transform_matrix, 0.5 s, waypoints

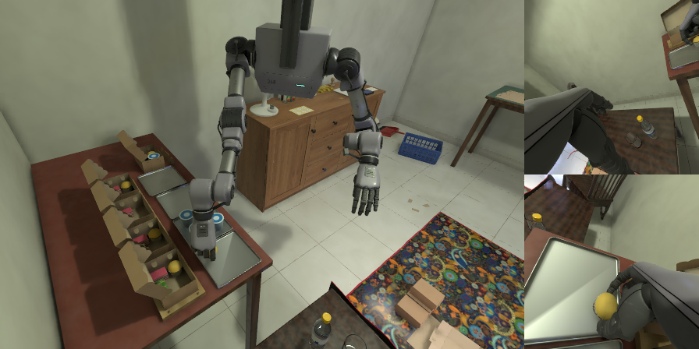R 675 -118 836, -20 -14 -97, 88 41 -24, 28, tips 15 17 125, 23 77 126, 5 43 74, -11 40 66, -27 38 59. L 420 340 956, 18 0 -98, -98 0 -18, 96, tips 15 12 123, 26 -105 124, 5 -106 125, -16 -106 122, -40 -102 103. Base. Camera 1194 166 1583, -79 -18 -59, -25 97 5
right matrix: -0.428 0.882 -0.199 0.675 0.903 0.406 -0.143 -0.118 -0.046 -0.241 -0.969 0.836; gripper: 0.028; thumb: 0.015 0.017 0.125; index: 0.023 0.077 0.126; middle: 0.005 0.043 0.074; ring: -0.011 0.040 0.066; little: -0.027 0.038 0.059
left matrix: 0.003 -0.984 0.178 0.420 -1.000 -0.003 0.002 0.340 -0.002 -0.178 -0.984 0.956; gripper: 0.096; thumb: 0.015 0.012 0.123; index: 0.026 -0.105 0.124; middle: 0.005 -0.106 0.125; ring: -0.016 -0.106 0.122; little: -0.040 -0.102 0.103
base: 0.000 0.000 0.000

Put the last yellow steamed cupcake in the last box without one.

right matrix: -0.426 0.882 -0.199 0.675 0.903 0.404 -0.144 -0.118 -0.047 -0.242 -0.969 0.834; gripper: 0.021; thumb: 0.015 0.022 0.124; index: 0.023 0.072 0.126; ring: -0.011 0.040 0.064; little: -0.027 0.038 0.058
left matrix: 0.003 -0.985 0.170 0.420 -1.000 -0.003 0.001 0.340 -0.001 -0.170 -0.985 0.957
